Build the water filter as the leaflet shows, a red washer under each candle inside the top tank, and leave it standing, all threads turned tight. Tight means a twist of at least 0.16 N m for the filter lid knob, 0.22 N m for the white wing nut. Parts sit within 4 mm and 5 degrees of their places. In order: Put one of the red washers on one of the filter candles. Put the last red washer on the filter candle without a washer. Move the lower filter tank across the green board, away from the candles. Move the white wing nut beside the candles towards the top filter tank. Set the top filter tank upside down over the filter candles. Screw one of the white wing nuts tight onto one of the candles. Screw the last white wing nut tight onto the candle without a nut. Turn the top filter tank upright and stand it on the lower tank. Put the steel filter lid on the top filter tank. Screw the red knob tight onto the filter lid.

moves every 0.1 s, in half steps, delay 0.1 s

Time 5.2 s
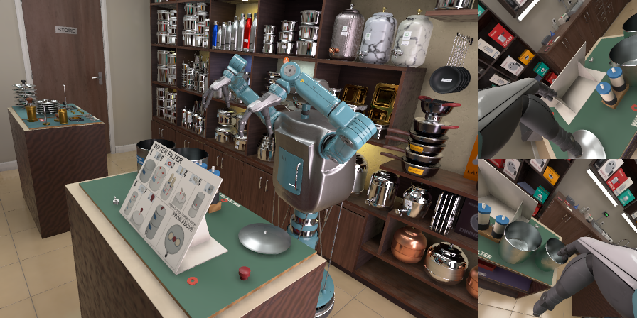C519 R480566624500600500410500456096t515488623i521606624m504606625e505552699 L521566510500600500590500544096t515512623i521394624m504394625e598554489

hold
Lm500502500
Li498500500m500519499
Li496500500m500544485
Li495500500m501555462
Lm502540457
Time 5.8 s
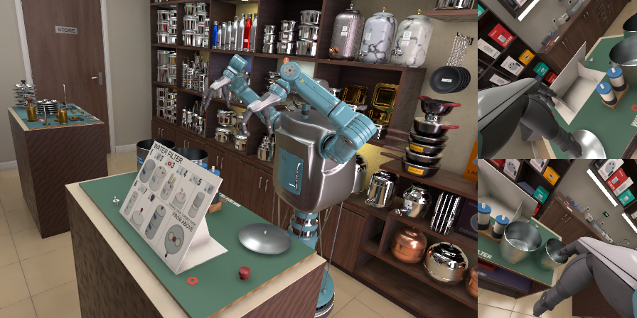C519 R480566624500600500410500456096t515488623i521606624m504606625e505552699 L521566510500600500590500544085t515512623i518395624m504429617e598554489

Li498500500m502517470
hold
Lm500501494
Li500501500m500500495
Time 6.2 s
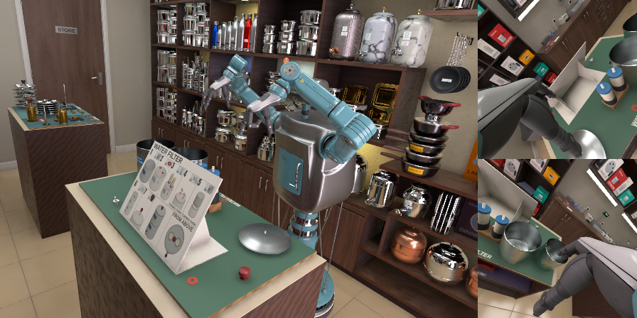C519 R480566624500600500410500456096t515488623i521606624m504606625e505552699 L521566510500600500590500544072t515512623i516395624m506457579e598554489

L495510509500504500500t500494501i500506501
L488524523500512500500t500489501i500511501
L480550537500526500500t500488501i500514498
L472578549500542500500t500489499i500514492
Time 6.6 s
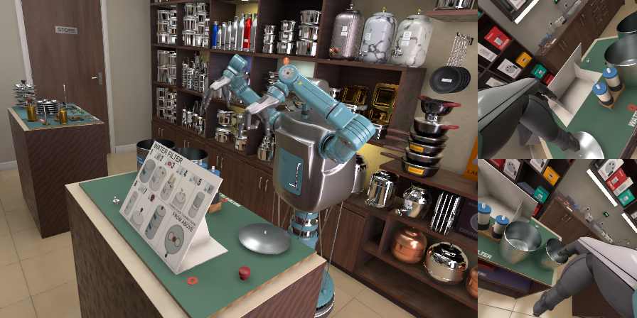C519 R480566624500600500410500456096t515488623i521606624m504606625e505552699 L519570513500600500592500538059t515504624i516404625m506456575e597555489

L467598553500550500500t500490493i500513484
L466602555500552500500t500488485i501511485e485544485
L466602555502552501500t500489484i500503492
L468602556502550501500t500495491i500504498
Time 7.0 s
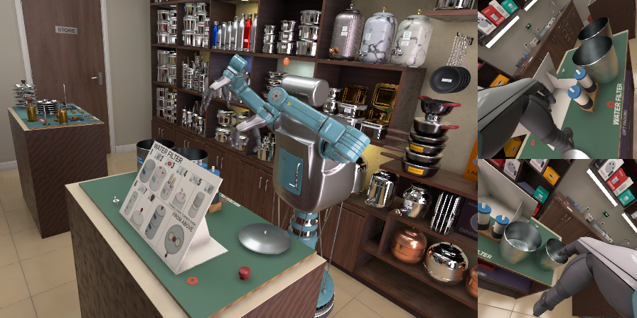C519 R480566624500600500410500456096t515488623i521606624m504606625e505552699 L512590525500600499600500503034t516488614i516422609m506456574e594564486

L466602555502548501500t500495495
L465602554500548500500t500498500i501503499m500500499
L466602552500546500500t501489497i502510496m500500497e456546506
L467604553502544501500t500498499i500501500m499500500e453546511
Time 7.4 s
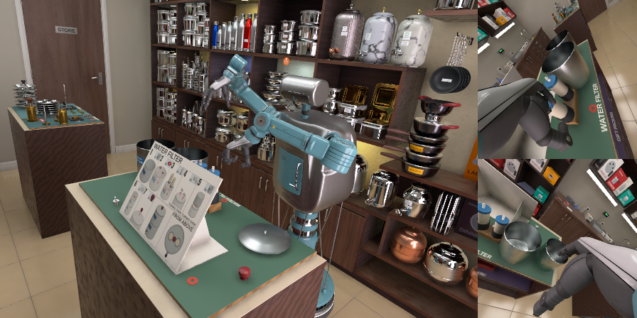C519 R480566624500600500410500456096t515488623i521606624m504606625e505552699 L505612536500600499595500468027t516483608i517426607m506456574e586575485

L468604551502540501500t500494498i500504499m500500499
L467604548500536500500t500504500i499495501m500500502
L472594540500526500500i499496501
L481578528m500500501
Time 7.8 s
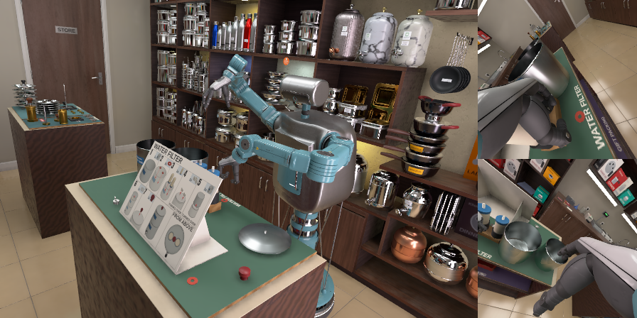C519 R480566624500600500410500456096t515488623i521606624m504606625e505552699 L498634547501600500582499442022t516479606i517428607m506456574e576585488

L490548515502504501500
L497520505
hold
hold
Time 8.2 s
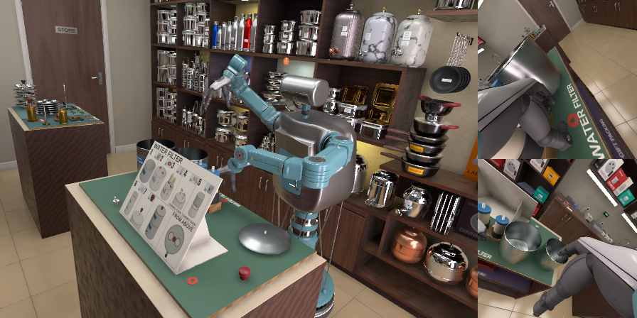C519 R480566624500600500410500456096t515488623i521606624m504606625e505552699 L496642550500600501580500439026t516482606i516425608m506456574e572591490

L501504498
L500528500e500506500
L500554500
L500558500
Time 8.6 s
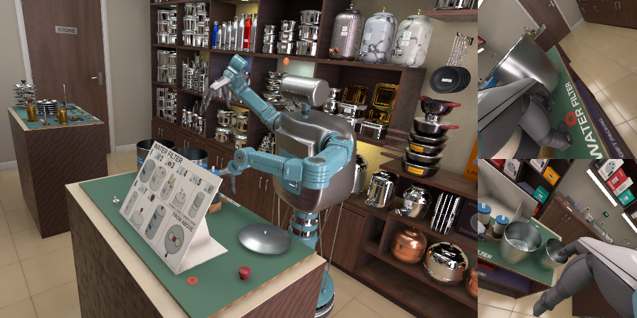C519 R480566624500600500410500456096t515488623i521606624m504606625e505552699 L496646550500600500580500440026t516482606i516425608m506456574e572592490

L500548500
L502532501
L500520500
hold
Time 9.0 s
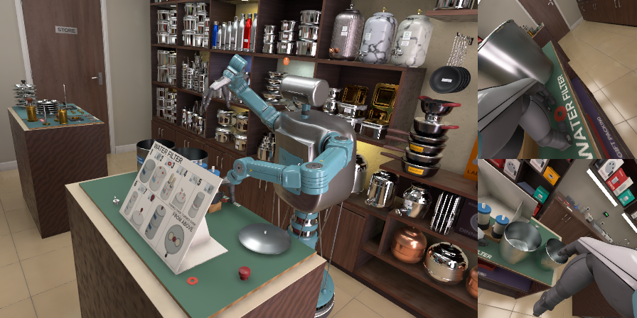C519 R480566624500600500410500456096t515488623i521606624m504606625e505552699 L496655550500600501580500440026t516482606i516425608m506456574e571597491

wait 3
L501502498
Li500499501
hold
hold
Lt501495500i501505500
L500502500498500499500
Li500505500
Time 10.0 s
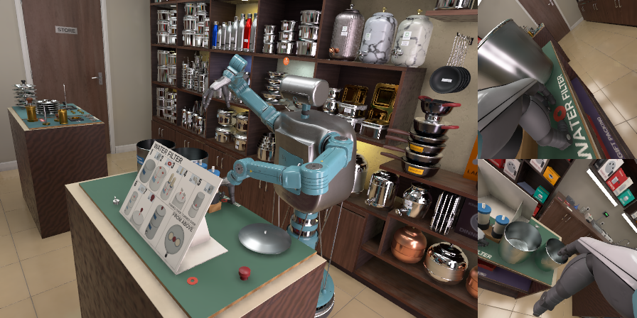C519 R480566624500600500410500456096t515488623i521606624m504606625e505552699 L496656550500600501580501440023t517479606i517427607m506456574e572597491

Li500505500
hold
Lt500498500i500504501
Lt500497500i500504501
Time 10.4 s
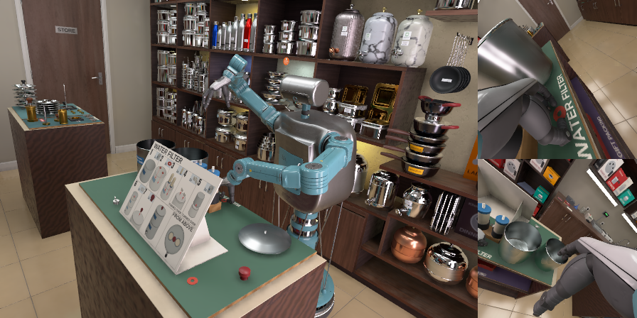C519 R480566624500600500410500456096t515488623i521606624m504606625e505552699 L496656550500600500580500440017t517476606i517432607m506456574e571597491

Lt500497500i500505500
Lt501497500i501505500
Lt501497500i501505500
Lt500500499i500501499
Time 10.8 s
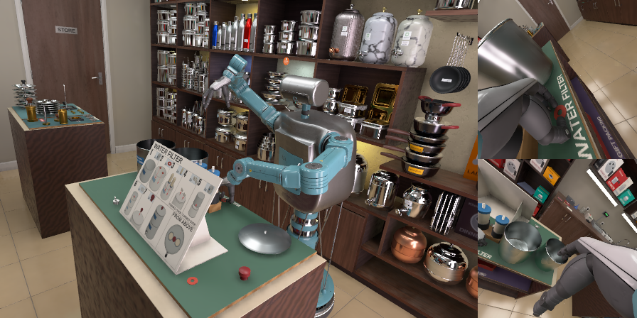C519 R480566624500600500410500456096t515488623i521606624m504606625e505552699 L496655550500600500580500440013t517474607i518435608m506457574e571597491

Lt499498498i500503498m500500498
Lm500500497
Lt500497499i501504499m500500497
Lm500500497
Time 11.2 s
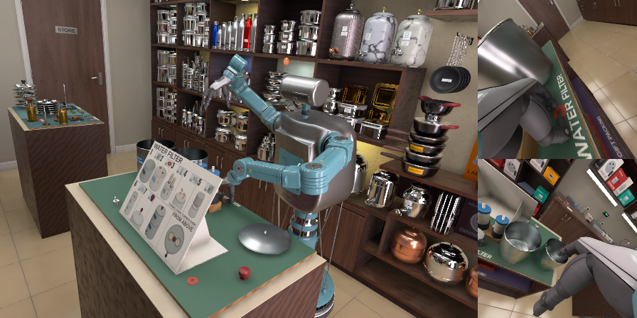C519 R480566624500600500410500456096t515488623i521606624m504606625e505552699 L496656550500600500580500440013t517473606i517435607m506456572e571597491

Lm500500497
Lm500500497
L500498500
L500494500m500500497
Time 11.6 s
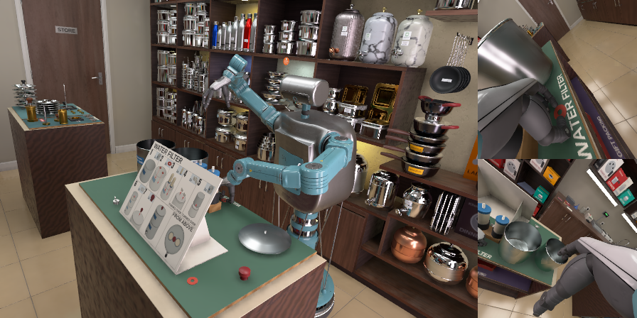C519 R480566624500600500410500456096t515488623i521606624m504606625e505552699 L496656550500600500580500440012t518473606i518434608m506456568e571597491

L500488500
L500484500
L500480500m500499498
L500480500
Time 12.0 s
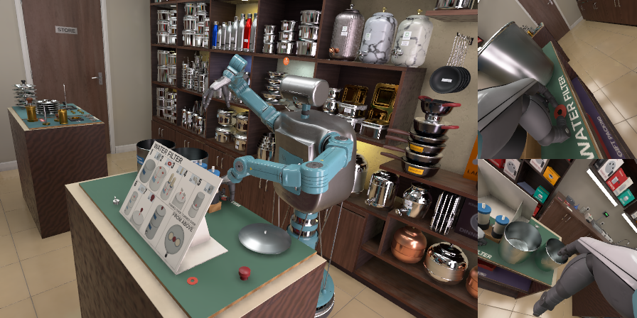C519 R480566624500600500410500456096t515488623i521606624m504606625e505552699 L496653550500600500580500440012t518473607i518435608m506456566e571596491

L500466500
L497444501
L495418502500498500500e497454501
L491400504500496500500e493446505
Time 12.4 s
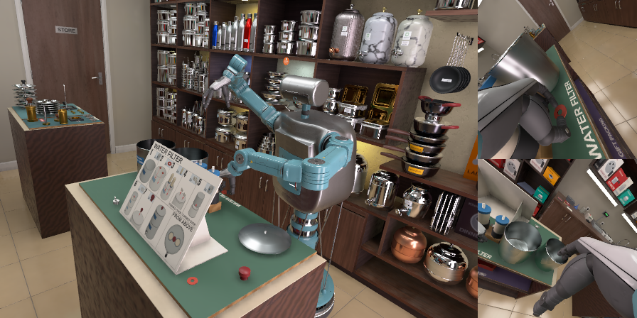C519 R480566624500600500410500456096t515488623i521606624m504606625e505552699 L496644550500600500580500440013t518473607i518435608m506455564e572593491

L484392505500490500500e487444511
L473392504500486500500e482444517
L460398499500480500500e475446525
L446404496500476500500e468446535
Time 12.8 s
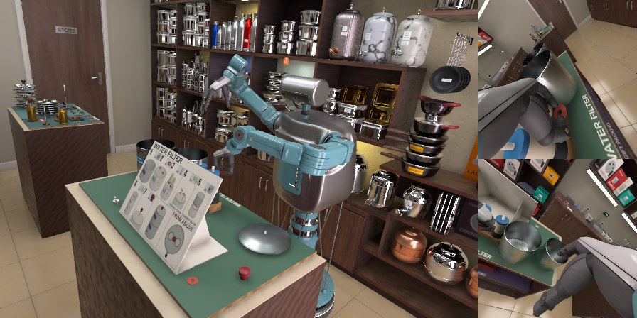C519 R480566624500600500410500456096t515488623i521606624m504606625e505552699 L492621550500600500585500447013t518473607i518435608m506455564e569581493

L433416489500474500500
L419430482500472500500
L422458481500476500500
L439496483499484502500
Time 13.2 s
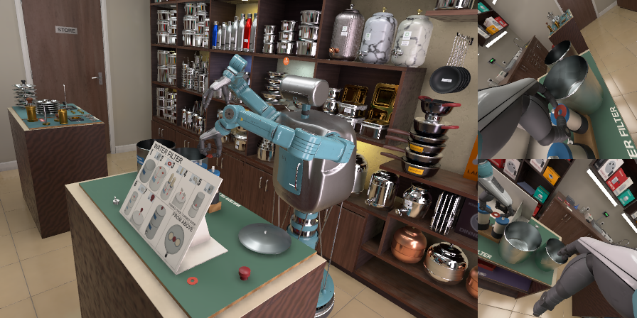C519 R480566624500600500410500456096t515488623i521606624m504606625e505552699 L477604548501600501593500464013t518473607i518435608m506455564e561572501

L462516487
L484514492
hold
hold
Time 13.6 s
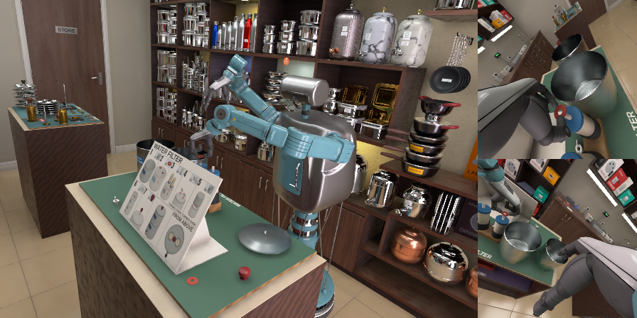C519 R480566624500600500410500456096t515488623i521606624m504606625e505552699 L470606546500600500595500468013t518473607i518435608m506455564e556572507

L500506500
L500512500
L500514500
L502514501
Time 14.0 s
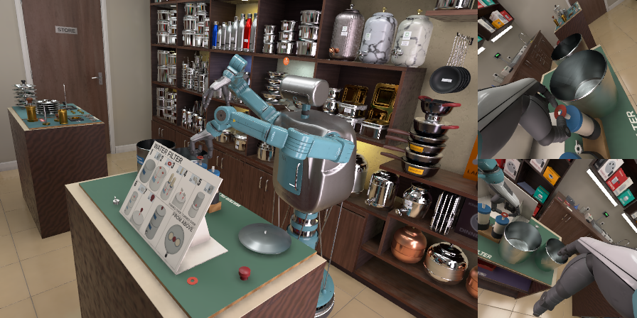C519 R480566624500600500410500456096t515488623i521606624m504606625e505552699 L470608546500600500595500468013t518473607i518435608m506455564e556573506

L502510501
L501508498
hold
L500504500
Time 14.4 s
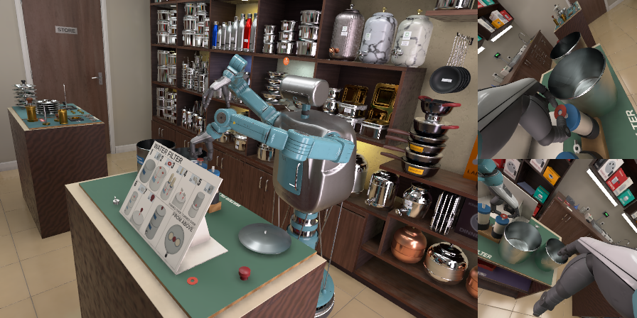C519 R480566624500600500410500456096t515488623i521606624m504606625e505552699 L470610546500600500595500468013t518473607i518435608m506455564e556574506

hold
L498504499
L498504499
L500504500
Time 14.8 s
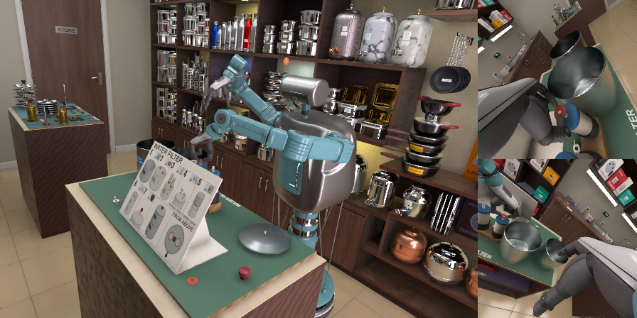C519 R480566624500600500410500456096t515488623i521606624m504606625e505552699 L470610545500600500595500468013t518473607i518435608m506455564e556574505

L502506501
L502508501
L500512500
L500512500
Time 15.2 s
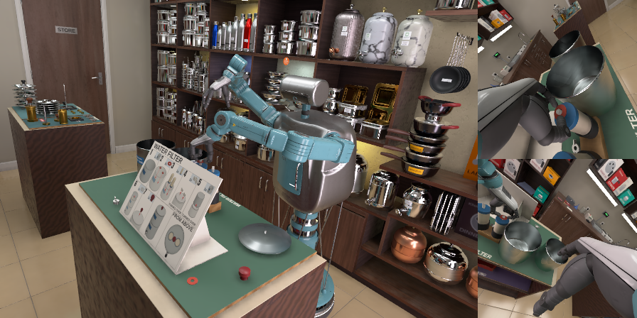C519 R480566624500600500410500456096t515488623i521606624m504606625e505552699 L470612546500600500595500468013t518473607i518435608m506455564e557575505

L500514500
L500512500
L500508500
hold
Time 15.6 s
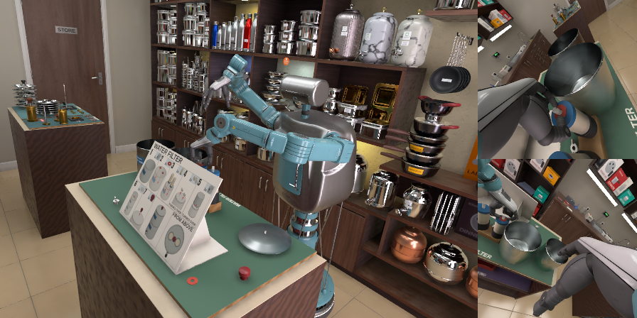C519 R480566624500600500410500456096t515488623i521606624m504606625e505552699 L470614546500600500595500468013t518473607i518435608m506455564e557576505

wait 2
Lt499499499i500503499
L500498500t501500500i500501500
L500496500t500501500i500499500
L500494500t500502500i500498500
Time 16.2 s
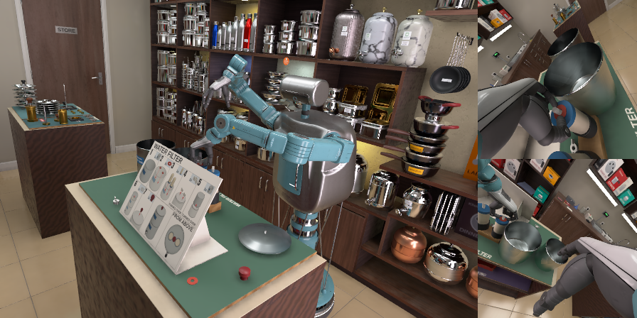C519 R480566624500600500410500456096t515488623i521606624m504606625e505552699 L470614546500600500595500468013t518473607i518434608m506455564e557576505

L500490500t499503500i500497500e501486503
L500480500t499507500i499492499m500501504
L500462500t499507500i499492499m500500506
L502444501t499505500m500500506
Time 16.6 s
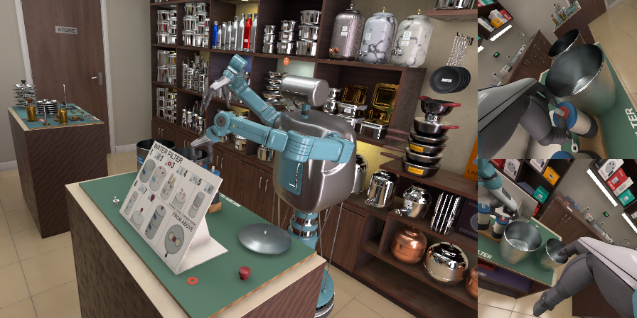C519 R480566624500600500410500456096t515488623i521606624m504606625e505552699 L470612545500600500595500468019t517477607i517430608m506456565e557574505

L504416502m500500506
L511392506
L527386512
L542394518m500500501e516440513
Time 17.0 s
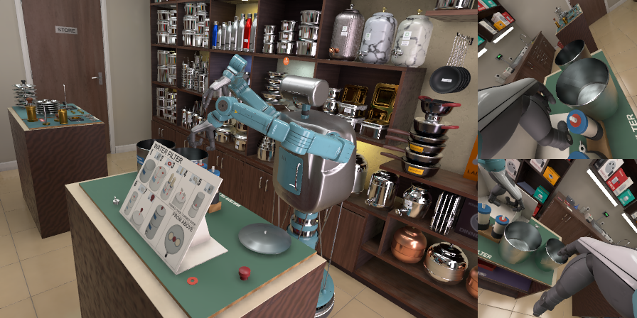C519 R480566624500600500410500456096t515488623i521606624m504606625e505552699 L471595546500600500595500468026t516482607i517425607m506456573e557567508

L546418520e522450505
L542442518e520462501
L524472510e512482499
L509490505e504492500
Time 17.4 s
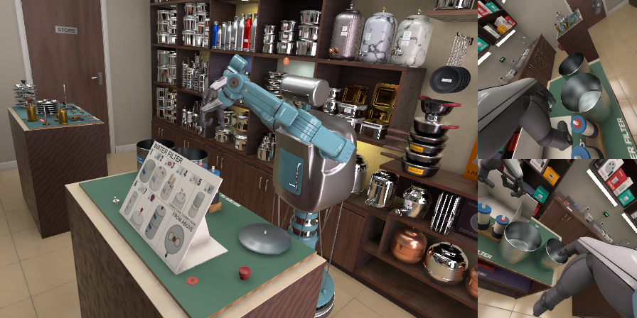C519 R480566624500600500410500456096t515488623i521606624m504606625e505552699 L480577550500600500595500468026t516482606i517425607m506456574e561557509

Le500500500
hold
B501500500
B507504503
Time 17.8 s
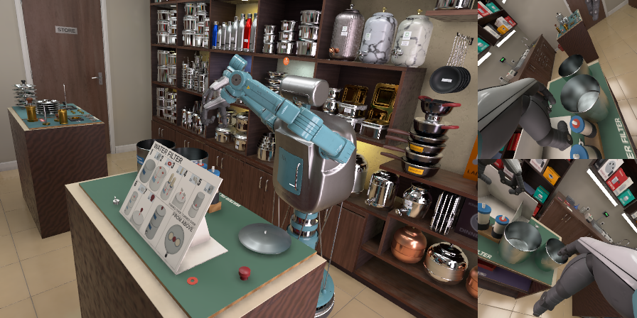C519 R480566624500600500410500456096t515488623i521606624m504606625e505552699 L481576551500600500595500468026t516482606i517425607m506456574e562556509

B517512509
B529520515
B539526519
B545530522
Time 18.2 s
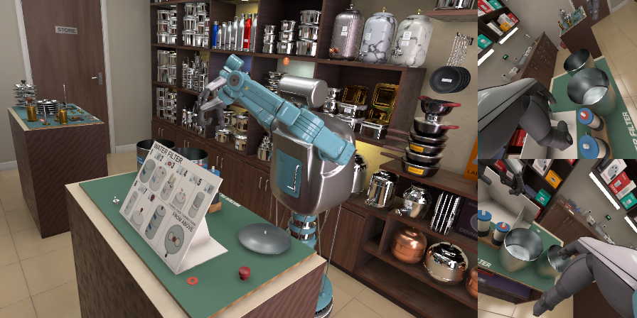C519 R475566610500600500412500453096t515488623i521606624m504606625e498552690 L478576537500600500596500471026t516482606i517425607m506456574e560556501

B548532524
B547532524
B543529521
B535524517
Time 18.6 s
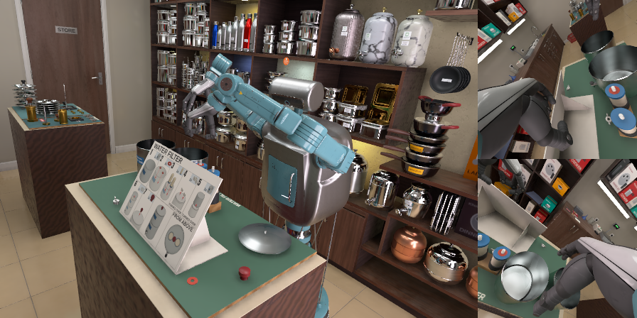C519 R463566578500600500415500447096t515488623i521606624m504606625e481552660 L472576506500600500598500478026t516482606i517425607m506456574e556556476

B525517513
L502498505 B513508507
hold
hold
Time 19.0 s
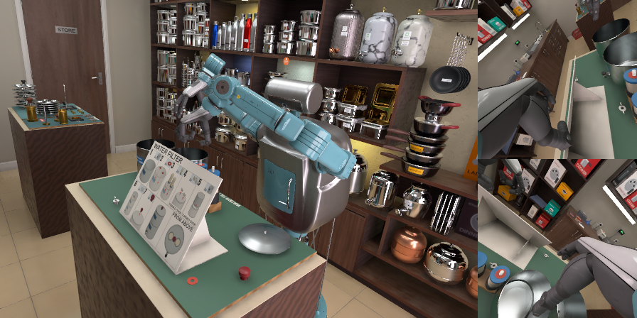C519 R458566564500600500417500444096t515488623i521606624m504606625e473552642 L470576491500600500598500482026t516482606i517425607m506456574e555556462

hold
hold
hold
hold
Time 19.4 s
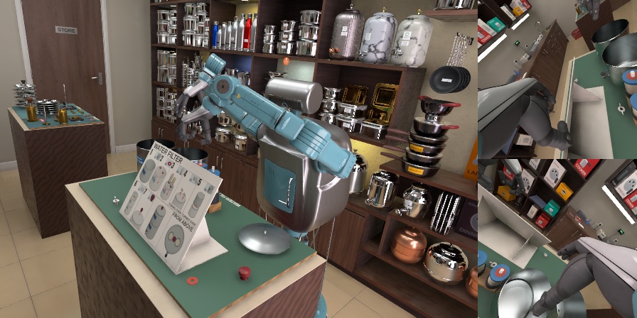C519 R459566565500600500417500444096t515488623i521606624m504606625e473552643 L470576492500600500598500481026t516482606i517425607m506456574e555556463

hold
L504488480500498500500
L510480456500496500500
L516488427500492500500
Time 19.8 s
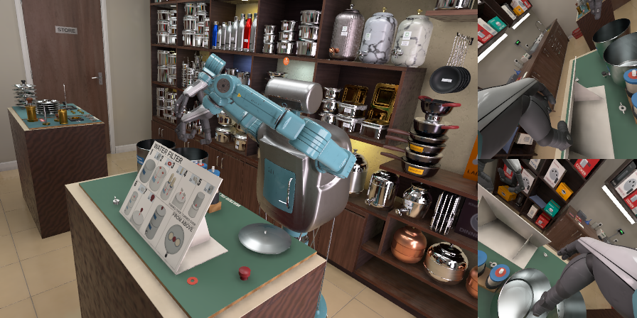C519 R459566565500600500417500444096t515488623i521606624m504606625e473552643 L470574490500600500598500482026t516482606i517425607m506456574e555556462

L519506401500486500500
L520522390500482500500
L520532390500482500500e537520465
L518540394500482500500e533524468
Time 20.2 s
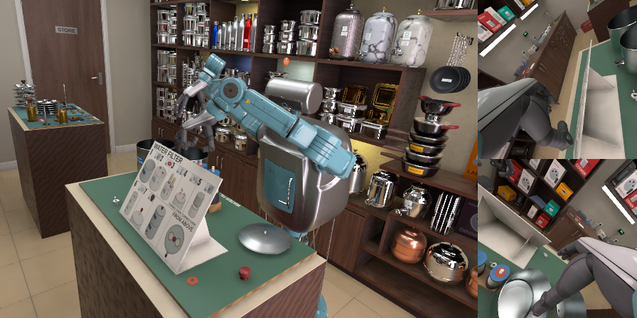C519 R459566565500600500417500444096t515488623i521606624m504606625e473552643 L474576469500600500600500493026t516482606i517425607m506456574e561559456

L516548398500482500500e529528470
L513558403498484499500e527530474
L512566409498486499500
L509576419499486502500
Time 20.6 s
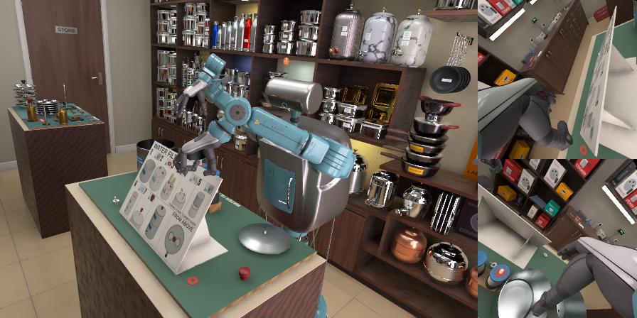C519 R459566565500600500417500444096t515488623i521606624m504606625e473552643 L477587448500600500600500505026t516482606i517425607m506456574e568565450

L507586427500488500500
L505594439500490500500
L504600450500492500500
L504606459e512546486
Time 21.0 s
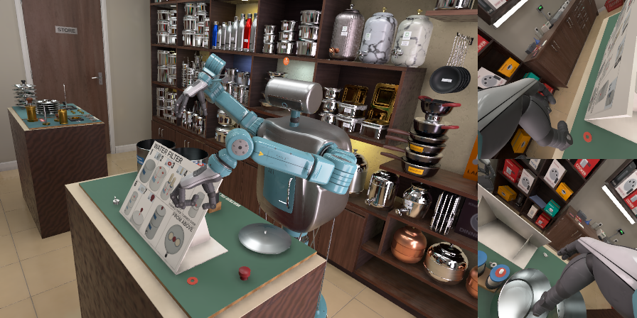C519 R459566565500600500417500444096t515488623i521606624m504606625e473552643 L479606433500600500599500513026t516482606i517425607m506456574e571574445

L502608467498496499500e507542490
L501610478e508544493
L499608486e505546496
L501592489
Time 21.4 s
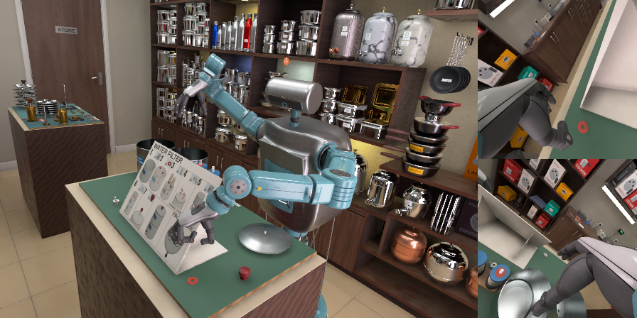C519 R459566565500600500417500444096t515488623i521606624m504606625e473552643 L479629427500600500599500515026t516482606i517425607m506456574e573584443

L501568494
L499536497
hold
hold
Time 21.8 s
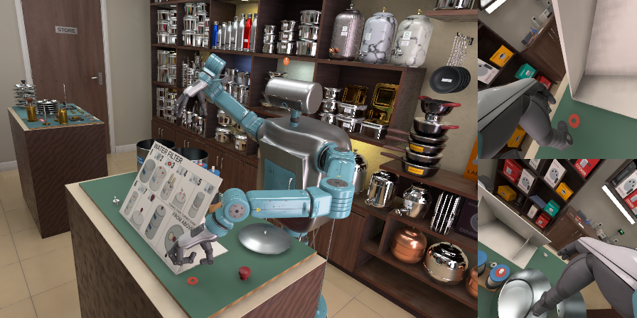C519 R459566565500600500417500444096t515488623i521606624m504606625e473552643 L479641426500600500599500515026t516482606i517425607m506456574e574591443

hold
hold
L502530501
L503560504
L504566502
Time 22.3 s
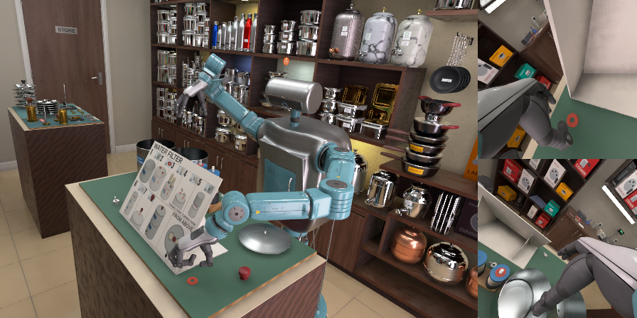C519 R459566565500600500417500444096t515488623i521606624m504606625e473552643 L480645426500600500599500515026t516482606i517425607m506456574e573592443

L502550501
L502532501
L500520500
L500510500
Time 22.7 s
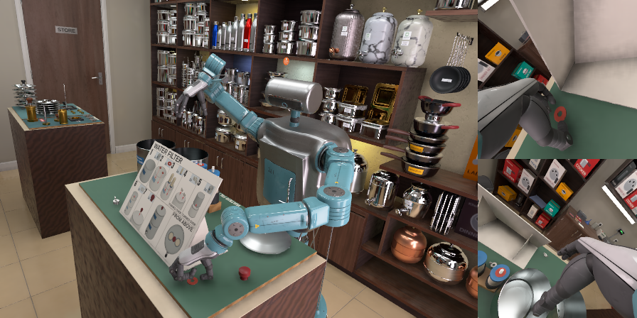C519 R459566565500600500417500444096t515488623i521606624m504606625e473552643 L480655426500600500599500515026t516482606i517425607m506456574e574597443

hold
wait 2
Lt500497500i500502501
Lt500495500i500504501
Li500505501
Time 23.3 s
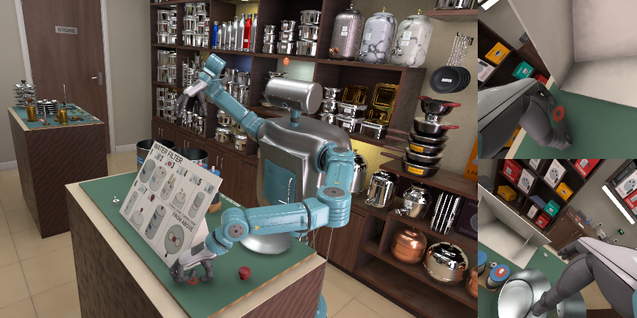C519 R459566565500600500417500444096t515488623i521606624m504606625e473552643 L480655426500600500599500516025t516480607i516425607m506456574e573598443

L500502500i501505500
L500502500500500500500i501505500
Li501505500
Lt501498500i501505500
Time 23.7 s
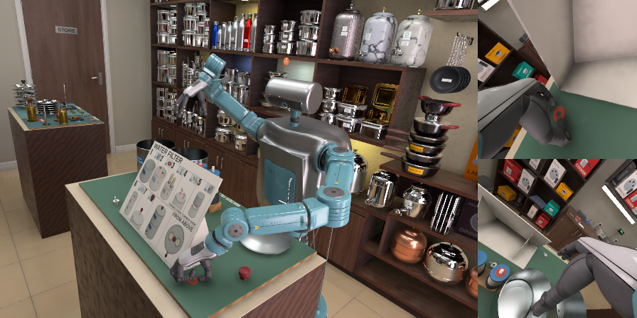C519 R459566565500600500417500444096t515488623i521606624m504606625e473552643 L480655426500600500599500516018t516477607i517431608m506456574e573598443

Lt501497500i500505500
Lt501496500i500505500
Lt500498500i500502500
Lt500499499i500502499
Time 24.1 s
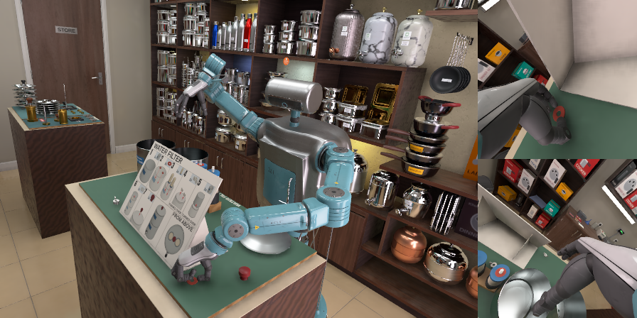C519 R459566565500600500417500444096t515488623i521606624m504606625e473552643 L480655426500600500599500515014t517475607i517435608m506456574e573598443

Lt500498498i501504498m500500497
hold
Lt500496499i501505499m500500497
Lm500500497
Lm500500497
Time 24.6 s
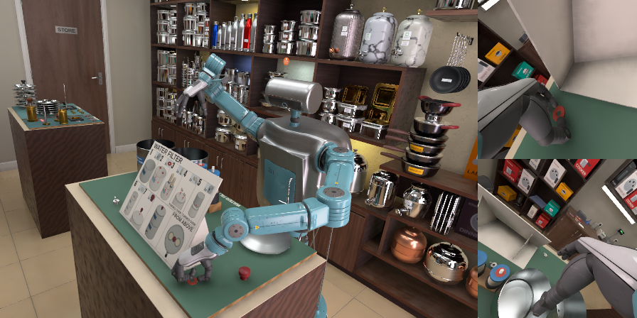C519 R459566565500600500417500444096t515488623i521606624m504606625e473552643 L480655426500600500599500516014t517474607i518434608m506456571e573598443

hold
Lm500500497
L500498500
L500492500
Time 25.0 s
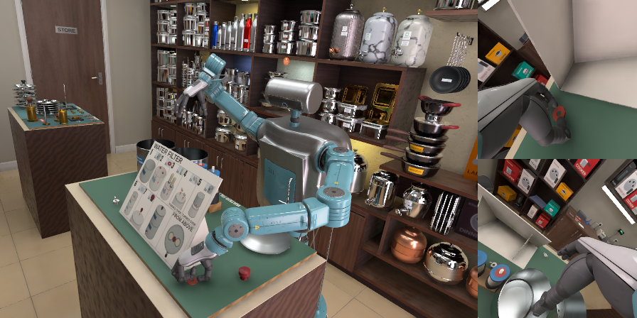C519 R459566565500600500417500444096t515488623i521606624m504606625e473552643 L480655426500600500599500516014t517474607i518434608m506456568e573598443

L500486500t500497498m500499498
L500480500e501484498
L500478500
L500478500
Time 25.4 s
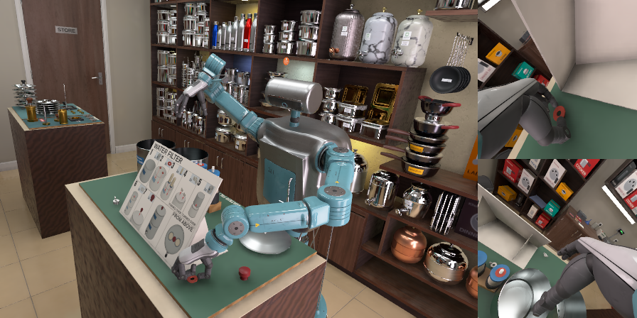C519 R459566565500600500417500444096t515488623i521606624m504606625e473552643 L480653426500600500599500516014t517474607i518434609m506455565e574596443

L500486500
L500492500
L500498500
hold
